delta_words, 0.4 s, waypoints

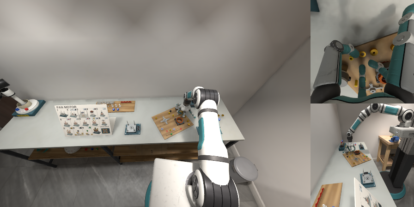R 288 926 652, 0 100 0, -74 0 -68, 32, tips 0 -24 132, 112 -37 130, 14 19 133, -14 20 133, -111 -36 131. Base. Camera 1808, 0 76 65, 100 0 0

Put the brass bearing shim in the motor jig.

R right 1 down 27 near 1 tipaway 0 open 1t500501499i500500500m500500500r500500500l497499497 B500500500
